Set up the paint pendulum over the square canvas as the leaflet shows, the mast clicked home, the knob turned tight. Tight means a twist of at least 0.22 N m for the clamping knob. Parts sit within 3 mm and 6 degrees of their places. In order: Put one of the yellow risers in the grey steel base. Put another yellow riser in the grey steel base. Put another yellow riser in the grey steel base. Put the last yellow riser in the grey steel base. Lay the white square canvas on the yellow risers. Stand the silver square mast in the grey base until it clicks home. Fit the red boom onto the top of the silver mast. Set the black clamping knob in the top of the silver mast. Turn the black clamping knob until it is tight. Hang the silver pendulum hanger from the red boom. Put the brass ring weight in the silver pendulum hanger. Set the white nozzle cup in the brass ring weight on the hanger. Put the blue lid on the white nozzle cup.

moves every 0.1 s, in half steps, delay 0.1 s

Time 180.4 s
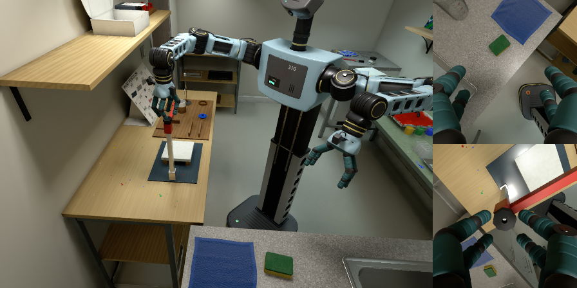C537 R458628472500600500557499582033t518475631i519525631m481524631r481475631e484576544 L591627392466591474440500580099t519558631i519443631m481442631r481558631e681579435

R502482506483500517500
R503474508476500524500
R503468508470500529500
R505466508468500531500
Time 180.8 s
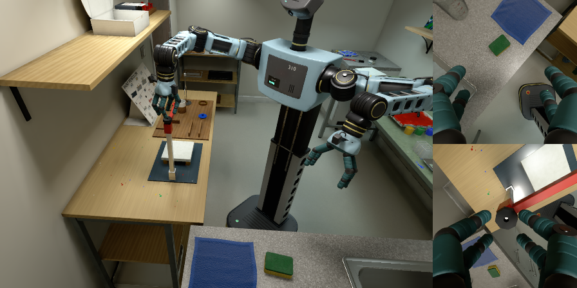C537 R458625472490599491556513582033t518475631i519525631m481524631r481475631e483574553 L591627392466591475440500580099t519558631i519443631m481442631r481558631e681579435

R504472506472500526500
R504478504479500518500
R504488502489500509500
R502494502
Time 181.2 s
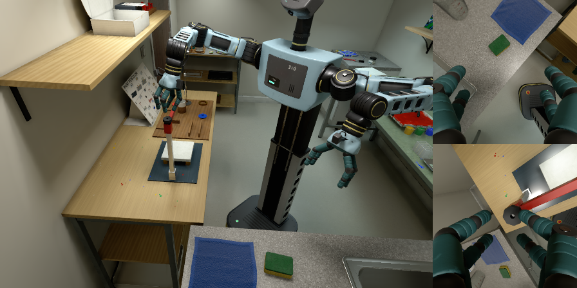C537 R458621473477595477553532578033t518475631i519525631m481524631r481475631e482573561 L591627392466591474440500580099t519558631i519443631m481442631r481558631e681579435

hold
hold
hold
hold
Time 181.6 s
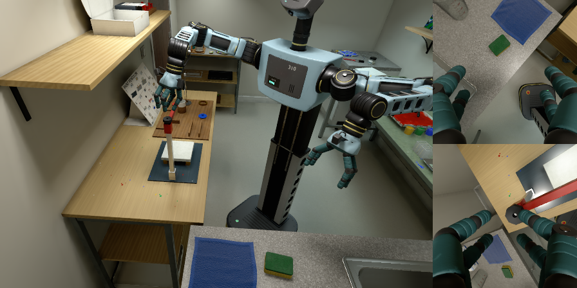C537 R458620472476594476553533578033t518475631i519525631m481524631r481475631e482573562 L591627392466591474440500580099t519558631i519443631m481442631r481558631e681579435

B500499497
B498497487
B496494472
B494491457
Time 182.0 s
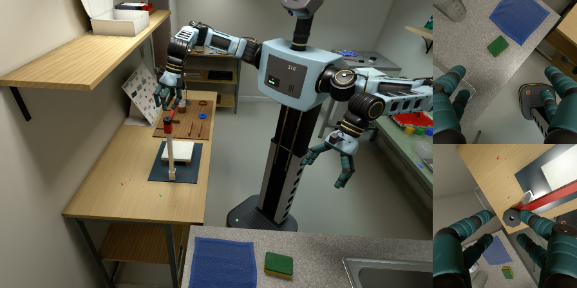C537 R456620478475594477556533576033t518475631i519525631m481524631r481475631e483573567 L586628393465591476443500582099t519558631i519443631m481442631r481558631e677579433

B493489445
B492487435
B491486428
B490485425
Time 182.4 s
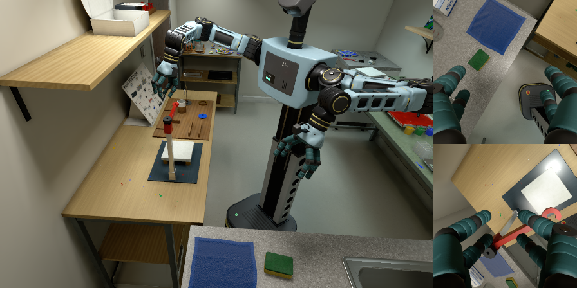C537 R447620513472594482569533565033t518475631i519525631m481524631r481475631e491573594 L560627405462591482459500591099t519558631i519443631m481442631r481558631e657579427

B490485425
B491485428
B492487435
B493489444
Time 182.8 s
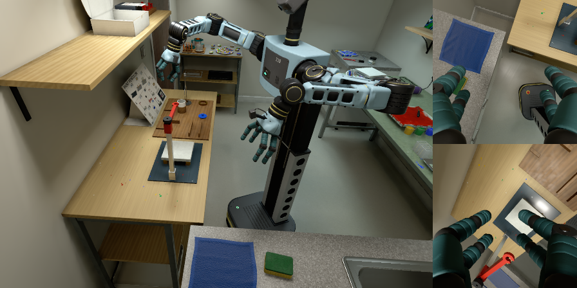C537 R446620552468594488581533549033t518475631i519525631m481524631r481475631e506573623 L534627423459591491479500598099t519558631i519443631m481442631r481558631e633579425

B494491456
B496493470
B498497485
hold
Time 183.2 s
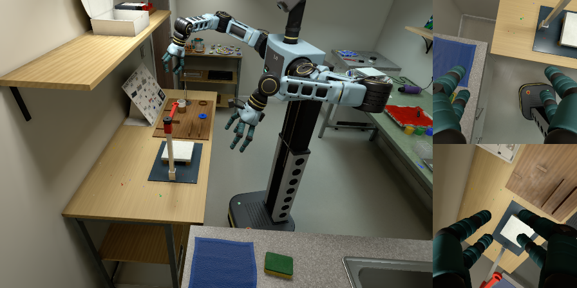C537 R448620571467594491585533541033t518475631i519525631m481524631r481475631e515573635 L523627434458591494488501599099t519558631i519443631m481442631r481558631e622579425

hold
hold
hold
hold
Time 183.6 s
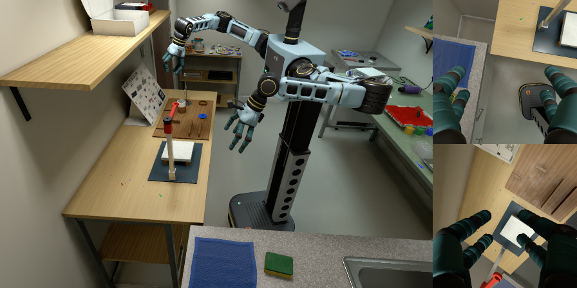C537 R448620569468594491585533541033t518475631i519525631m481524631r481475631e514573635 L523627433458591495488500599099t519558631i519443631m481442631r481558631e623579425

hold
hold
hold
hold
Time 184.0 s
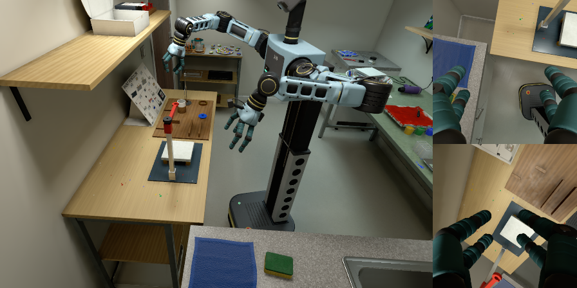C537 R449620570467594491585533541033t518475631i519525631m481524631r481475631e514573635 L523627433458591495488500599099t519558631i519443631m481442631r481558631e623579425

R503504514502496500500
R507510532504492502500
R511520563508482503500
R514530591512474505500
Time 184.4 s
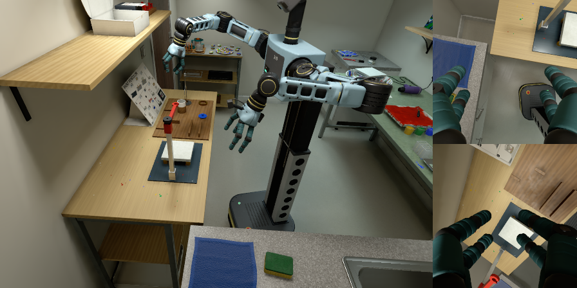C537 R449622574467594492583533545033t518475631i519525631m481524631r481475631e516574638 L523627433458591495488500599099t519558631i519443631m481442631r481558631e623579425

R518538617518466504500
R519544633520460504500
R520548641522458504500
R520550643522458504500
